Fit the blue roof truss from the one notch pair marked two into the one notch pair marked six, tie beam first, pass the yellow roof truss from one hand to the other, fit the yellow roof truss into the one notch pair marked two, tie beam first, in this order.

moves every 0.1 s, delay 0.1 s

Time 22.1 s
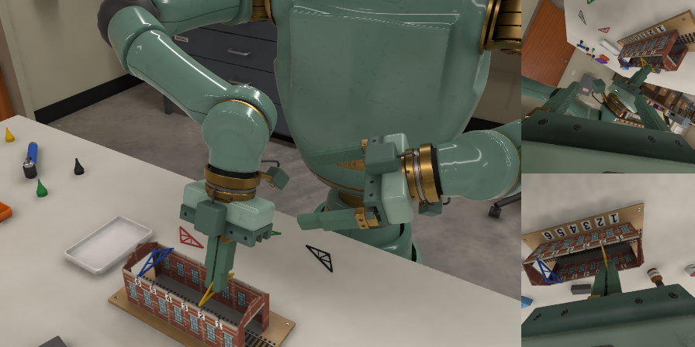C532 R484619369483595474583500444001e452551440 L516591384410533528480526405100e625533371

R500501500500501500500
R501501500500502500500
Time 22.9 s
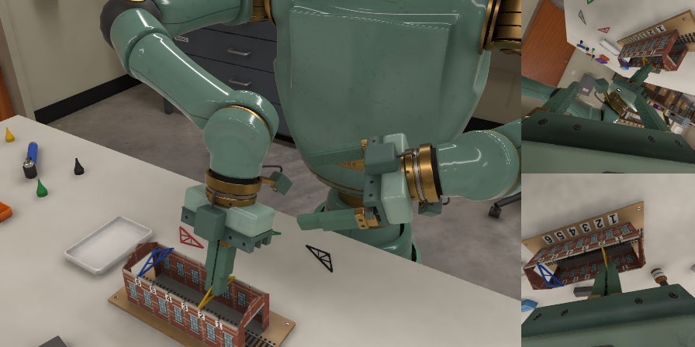C532 R484620369482596477581501441001e453551439 L516591384410533528480526405100e626533371

R501500500501497499500
R501501500501497499500
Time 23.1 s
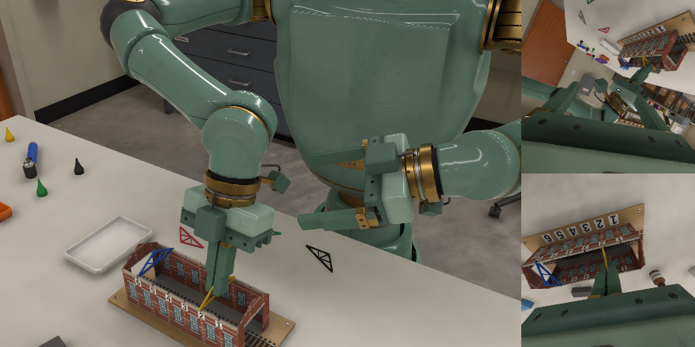C532 R484620369484596477582501443001e453552439 L516591384410533528480526405100e626533371

R501501500500497500500
R501500499500497500500
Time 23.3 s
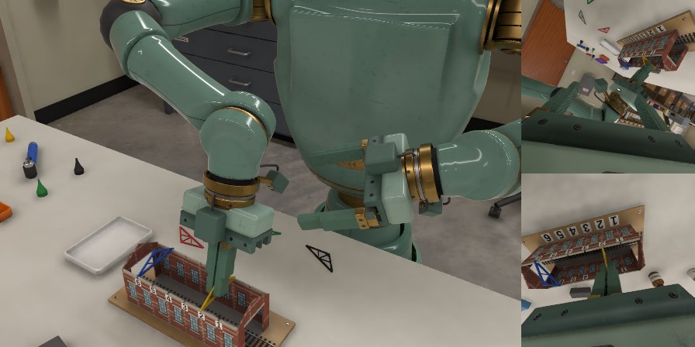C532 R484620369484596477583501445001e453552439 L516591384410533528480526405100e625533371

R501499499500497500500
R501500500501500499500
